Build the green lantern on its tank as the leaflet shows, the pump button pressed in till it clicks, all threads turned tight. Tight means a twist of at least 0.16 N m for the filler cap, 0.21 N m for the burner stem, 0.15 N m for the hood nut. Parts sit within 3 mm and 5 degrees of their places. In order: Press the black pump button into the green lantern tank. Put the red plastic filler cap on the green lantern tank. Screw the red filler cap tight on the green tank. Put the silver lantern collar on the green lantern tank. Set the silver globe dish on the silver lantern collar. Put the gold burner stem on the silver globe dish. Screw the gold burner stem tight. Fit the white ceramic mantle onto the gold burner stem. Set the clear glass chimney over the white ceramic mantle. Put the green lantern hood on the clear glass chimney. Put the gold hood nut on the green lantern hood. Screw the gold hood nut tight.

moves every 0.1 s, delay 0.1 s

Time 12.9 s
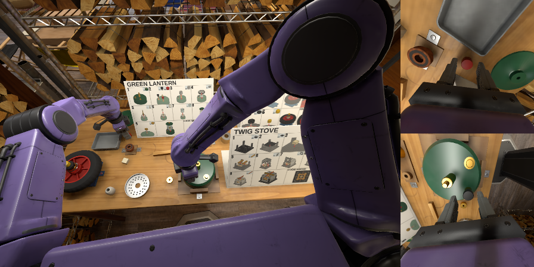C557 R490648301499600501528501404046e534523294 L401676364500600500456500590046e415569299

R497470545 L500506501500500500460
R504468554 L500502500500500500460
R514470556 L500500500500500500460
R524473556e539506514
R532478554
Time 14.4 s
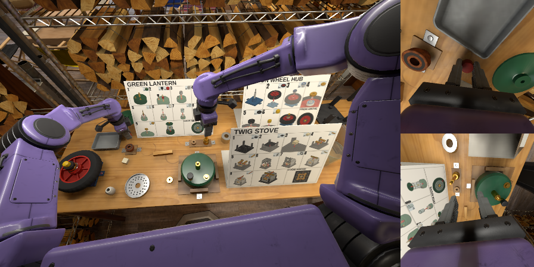C557 R506629340500600500528500404046e564525303 L401678364500600499456500590026e408575296

Le484513490
Le484515489
Le486517490
Le488518490
R503500502 L500498500e489517490
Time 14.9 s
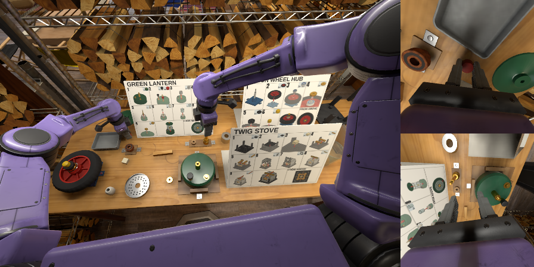C557 R506629340500600500528500404046e564525303 L401678364500600499456500590026e401580292

R519499513 L500489500500499500500e489505491
R537498525 L502477498500497500500e487491493
R553498532 L510463493500489500500e482474490
R560500532 L520455485500480500500e478464487
R563504529 L531454476500472500500e478459483
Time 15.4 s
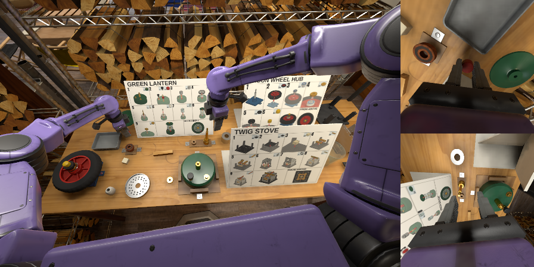C557 R519628348500600500528500404046e572527303 L403670363500600500449500586026e396581288

R563507525 L538458469499468500500e482460483
R563510521 L544465465499466500500e488464486
R563513518 L548471463498465499500
R563517515 L551475463498466499500
R560520511e533518494 L553477463498467499500
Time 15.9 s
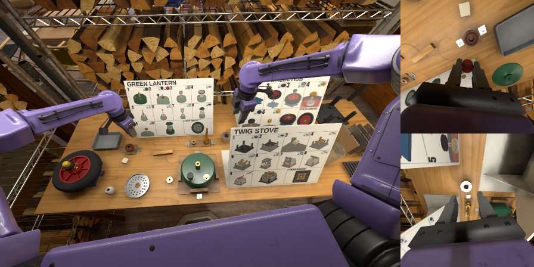C557 R546632358500600500528500404046e588532302 L420653350500600501415499553026e388564281

R549520507 L555480463499469500500
R536517503 L556482463499470500500e511473502
R520511501 L556484464499471500500e516476506
L555485465499471499500
L556486466499472499500
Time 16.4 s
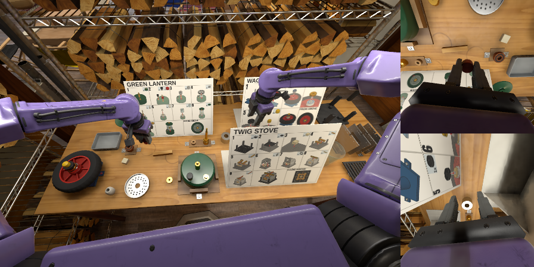C557 R563639361500600500528500404046e598538300 L443645335499600500401499511026e391552281

L557486466499473499500
L558487466499474499500e535473511
L559488467499474500500e540475512
L559489467500474500500e543476511
L559491468500474500500e548476510
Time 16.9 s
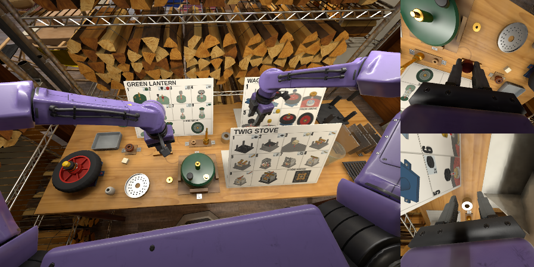C557 R563639361500600500528500404046e599538300 L468639321500600500404500471026e404540285

L559493469500474499500e551478507
L559495469500473499500e555481505
L560500470500472499500
L558506471500472499500
L551517475500474499500
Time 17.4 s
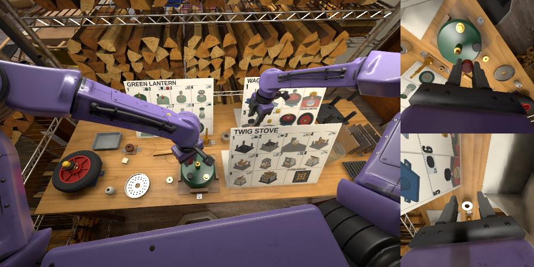C557 R563639361500600500528500404046e599538300 L493637308500600500423500436026e427530289

L540526480500477499500e553505503
L526530487500483499500
L514529494500489499500
L505520498
L501510500
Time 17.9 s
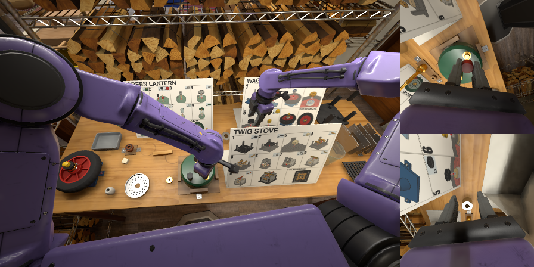C557 R563639361500600500528500404046e598538300 L507648301500600500444500417026e449531290

hold
hold
L500508500
L500516500
L500519500
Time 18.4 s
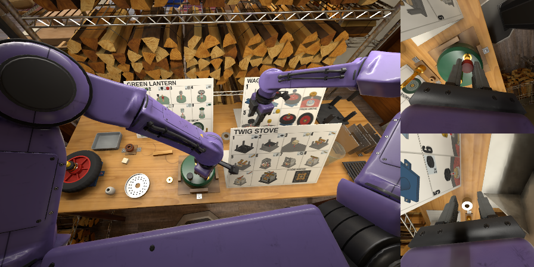C557 R563639361500600500528500404046e599538300 L507650301500600500444500417026e451533290

L500517500e506510505
L500513501
R500499499 L500511499
L500507500
hold
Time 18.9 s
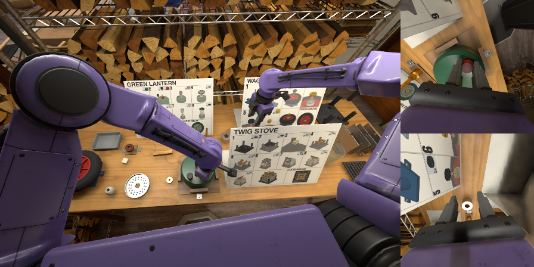C557 R563639361500600500528500404046e599538300 L507657301500600500444500417026e454537292

hold
hold
hold
L499502500500515500500
L499502500500532500500e487512509
L499502500500551500500
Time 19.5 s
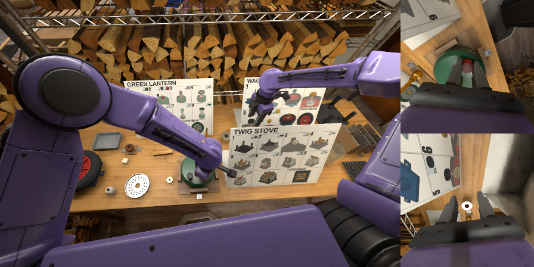C557 R563639361500600500528500404046e599538300 L507657301500600500438500422026e454537293

L499502500500563500500e476522515
L499502500500570500500
L499502500500573500500e475527514
L499502500500573500500
L499502500500573500500e477529511
